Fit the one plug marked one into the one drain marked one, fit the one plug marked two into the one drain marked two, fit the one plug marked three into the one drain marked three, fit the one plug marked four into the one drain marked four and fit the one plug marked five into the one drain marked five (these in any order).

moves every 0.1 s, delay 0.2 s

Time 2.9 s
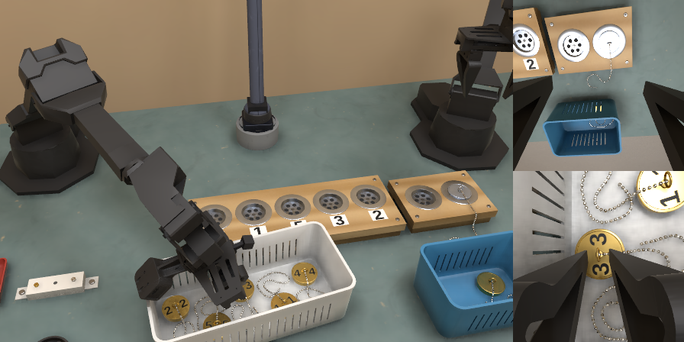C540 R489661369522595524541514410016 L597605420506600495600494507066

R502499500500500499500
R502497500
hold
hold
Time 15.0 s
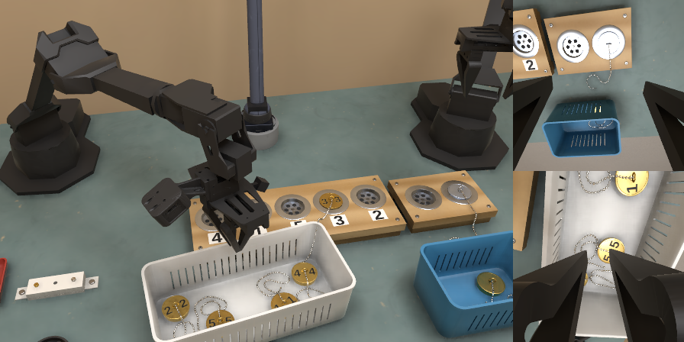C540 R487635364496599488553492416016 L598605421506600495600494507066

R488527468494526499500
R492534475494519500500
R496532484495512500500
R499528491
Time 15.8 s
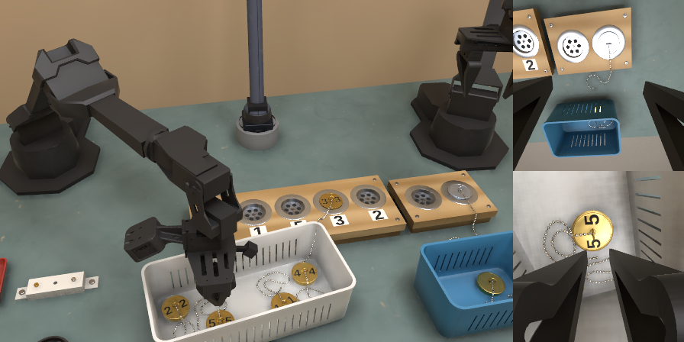C540 R481651352490598484516486402016 L598605421506600495600494507066

hold
hold
R501501498
R502509498
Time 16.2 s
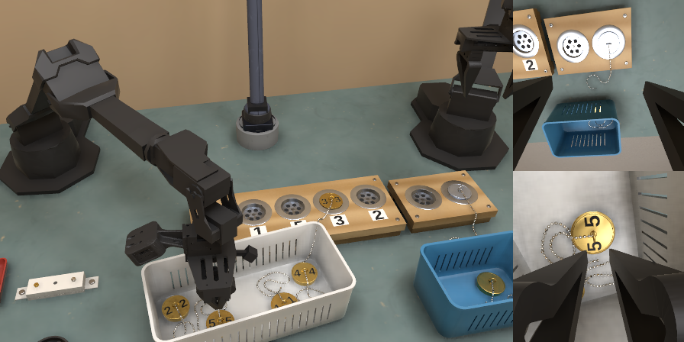C540 R481652352490598484516486402016 L598605421506600495600494507066

R502515498
R502518498498500499500
R502514498
R502509498
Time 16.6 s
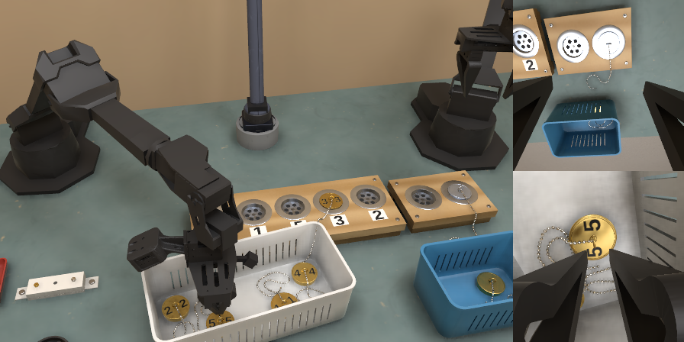C540 R481657352490598484516486402016 L598605421506600495600494507066

hold
hold
hold
R501496499499500499484
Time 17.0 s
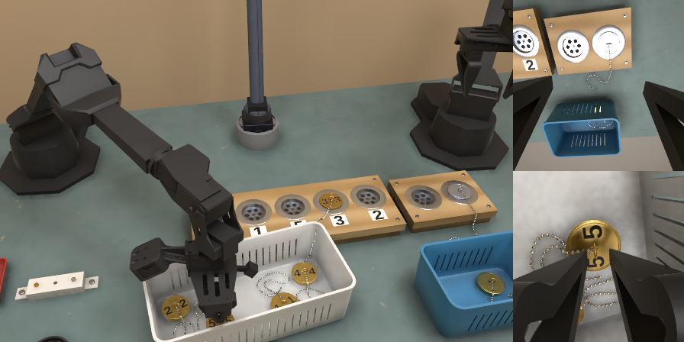C540 R481660352490598483516485402016 L598605421506600495600494507066

hold
hold
hold
hold
hold
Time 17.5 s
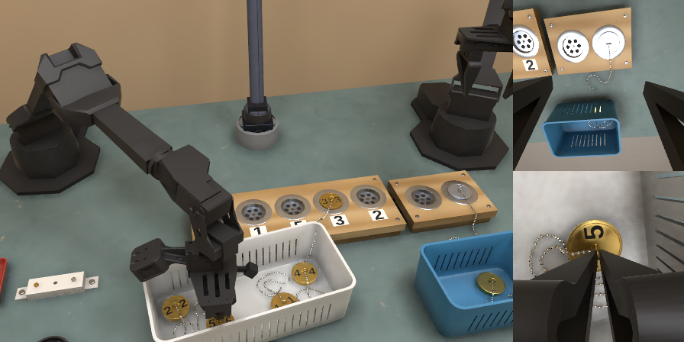C540 R481660352490598483516485402000 L598605421506600495600494507066

R502495499499500499513
hold
hold
hold
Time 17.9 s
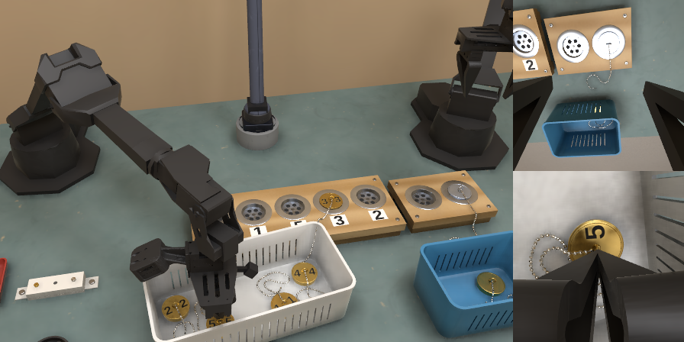C540 R481660352490598483516485402002 L598605421506600495600494507066

R502495499
R502497499
R502498499
R502499499
hold
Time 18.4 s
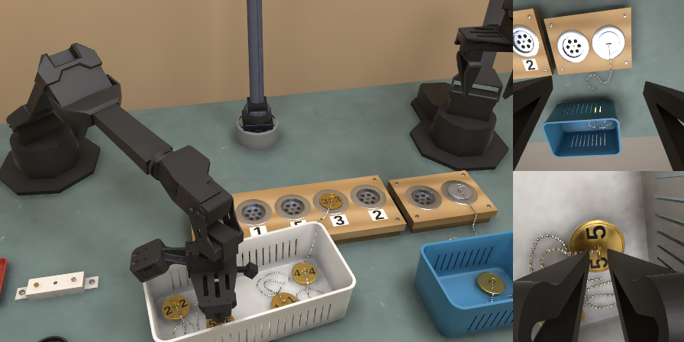C540 R481661352490598484516485402013 L598605421506600495600494507066

hold
hold
R501497500499500499487
hold
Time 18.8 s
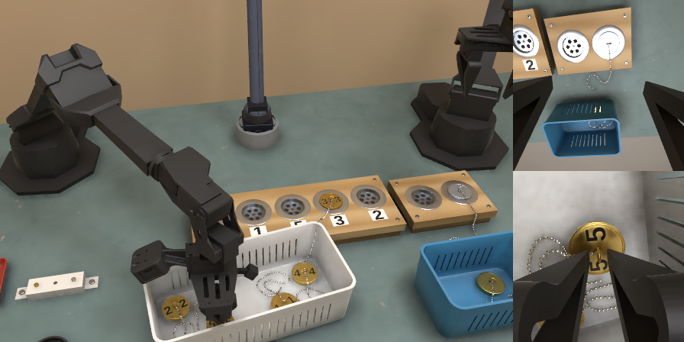C540 R481661352490598483516485402013 L598605421506600495600494507066

hold
R502494499
hold
hold
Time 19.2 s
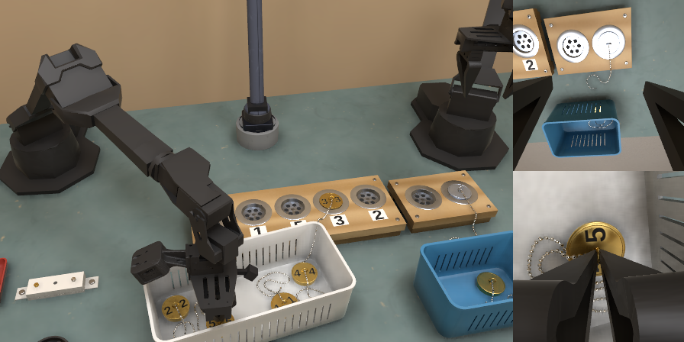C540 R481662352490598484516485402002 L598605421506600495600494507066

R505475500498498498500
R509457503497494497500
R514440509498487497500
R518426514499480496500
R522420522500473497500
R523423529501468497500
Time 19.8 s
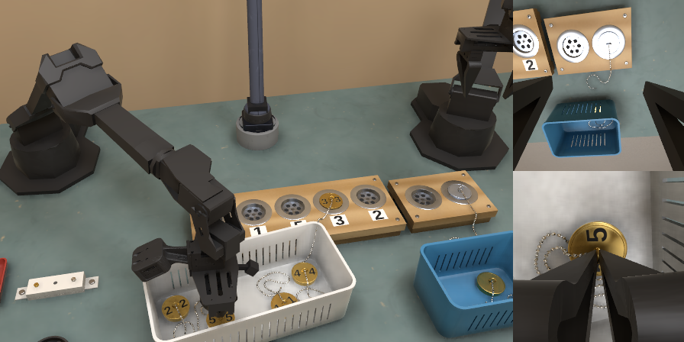C540 R482659353489598485521487403002 L598605421506600495600494507066

R524431534501465498500
R524438536500463498500
R524446537500462498500
R524454537500462498500
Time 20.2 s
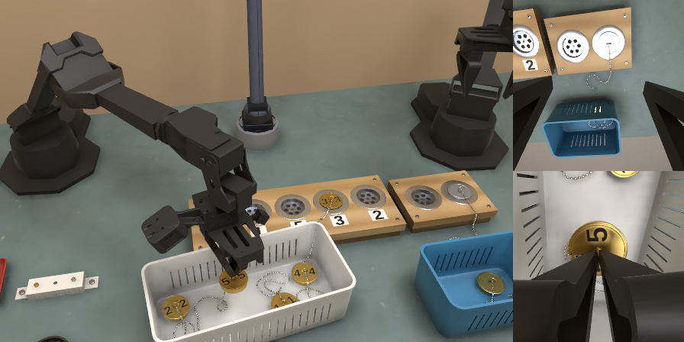C540 R489642362493599487557493418002 L598605421506600495600494507066

R523461537500463498500
R523467537500463498500
R524478538500463499500
R525489538501462501500
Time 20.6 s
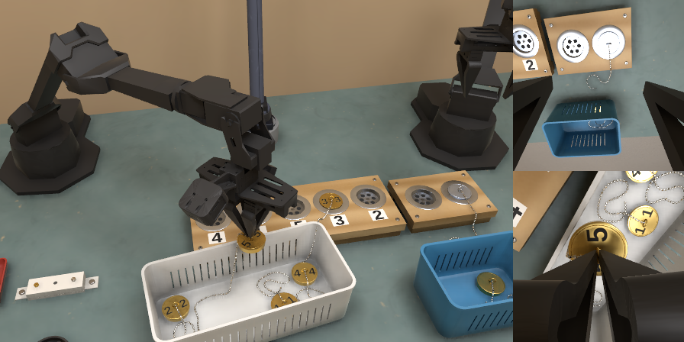C540 R495637373495599489584498446002 L598605421506600495600494507066

R523495540502462502500
R521500540503462503500
R521505538503463503500
R521508537503463503500
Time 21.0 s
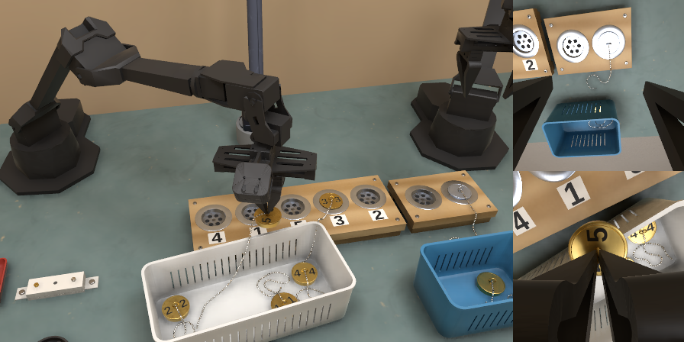C540 R502636385496599490599503486002 L598605421506600495600494507066

R521510536503463502500
R521511536502464501500
R519513534502467500500
R516517532502472500500
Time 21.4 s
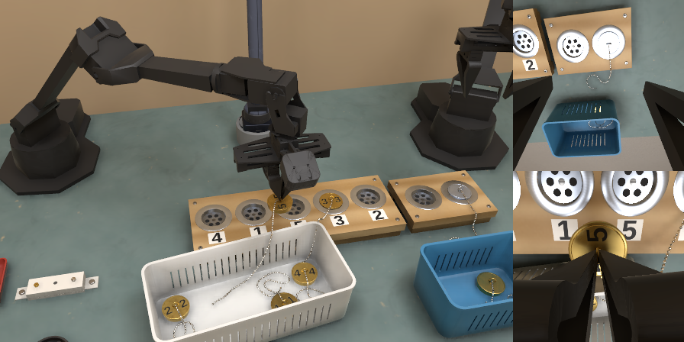C540 R508642398494600493594508534002 L598605421506600495600494507066

R512519527502479500500
R509517521501487500500
R506512513500493499500
R504506508
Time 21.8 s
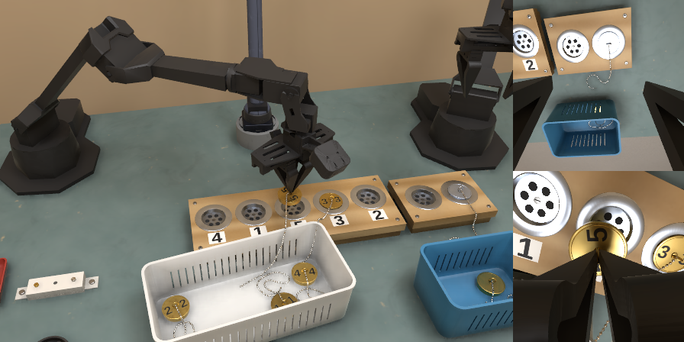C540 R513647407494600493580508560002 L598605421506600495600494507066

hold
hold
hold
hold
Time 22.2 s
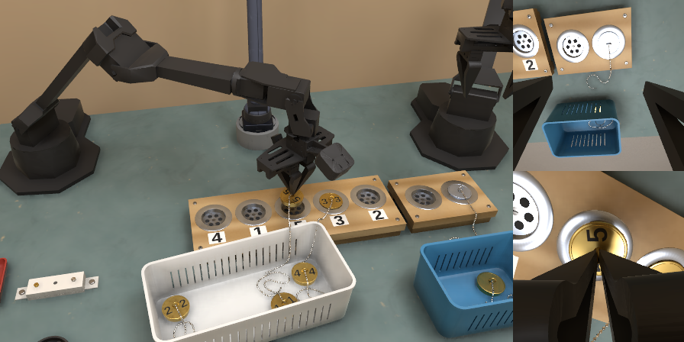C540 R514652410494600493576509564002 L598605421506600495600494507066

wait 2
R504496495
R505497491499500497500
R504501490499500498500
R502501492
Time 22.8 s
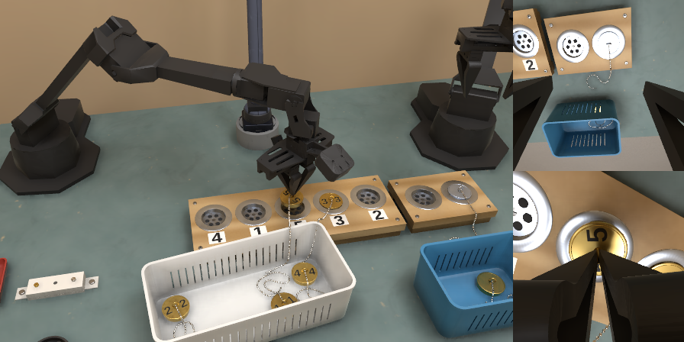C540 R514653410494600493576509564002 L598605421506600495600494507066

R502501495500501498500
R503501498
R502502499
R502502499
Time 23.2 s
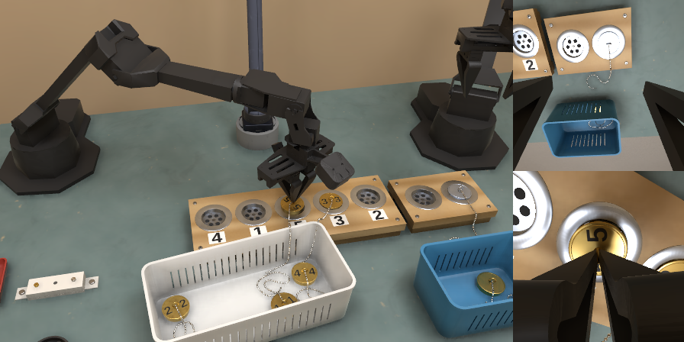C540 R514655408494600493576509564002 L598605421506600495600494507066

R501502499
R501501499
R501501498
hold
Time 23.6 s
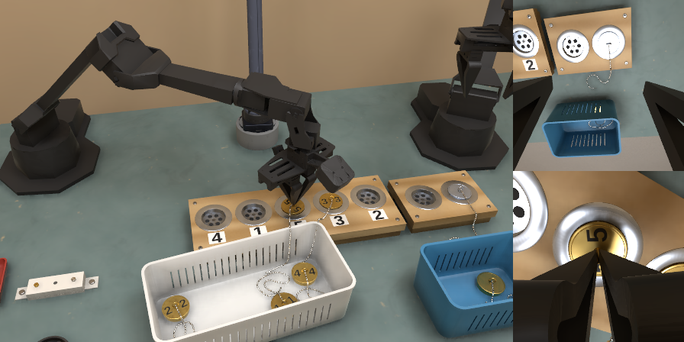C540 R514656409495600494576508564002 L598605421506600495600494507066

hold
R501499498499500499515
R502497498
hold
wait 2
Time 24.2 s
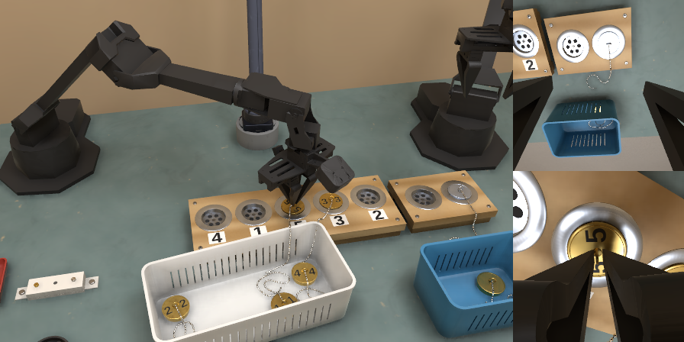C540 R515657409495600494576508565011 L598605421506600495600494507066

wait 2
R500476494499499497500
R499459493500496496500
R491448484500490497500
R482442474501483497500
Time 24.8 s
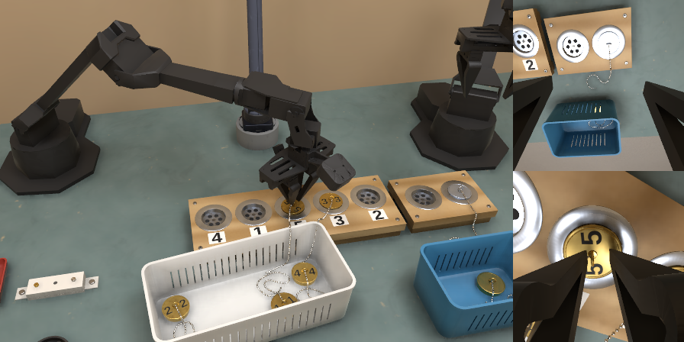C540 R514656409494600494574509566017 L598605421506600495600494507066

R473443463502478497500
R466449455503474497500
R460457451503473498500
R458463450504471498500
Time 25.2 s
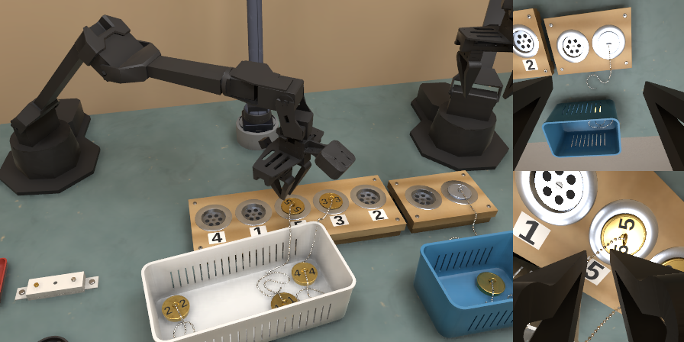C540 R509646402494600496559507580017 L598605421506600495600494507066

R459464451503470498500
R460467452504470497500
R460476453505470498500
R459487454507471498500
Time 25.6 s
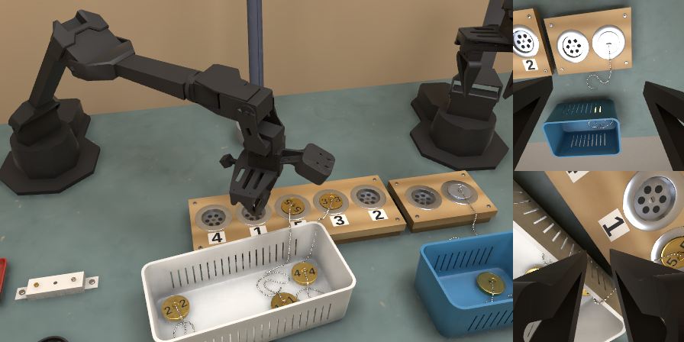C540 R496640386493600500528502596017 L598605421506600495600494507066

R457492455508470498500
R457497456508470497500
R456508460509470497500
R458519465510472497500
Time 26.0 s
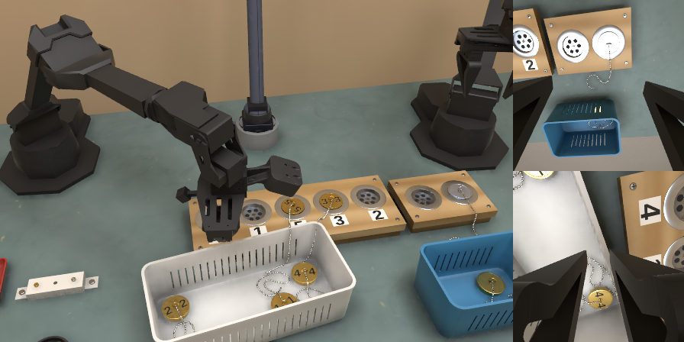C540 R482639372492600506492493599017 L598605421506600495600494507066

R463528474510476497500
R469533482509481498500
R481530489506487498500
R490524494504492498500
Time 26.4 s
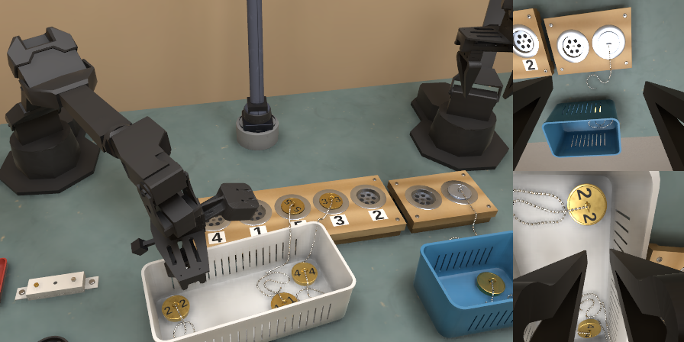C540 R468646361491598515460483590017 L598605421506600495600494507066

R497516498
R500509499
R501503500500499499500
hold
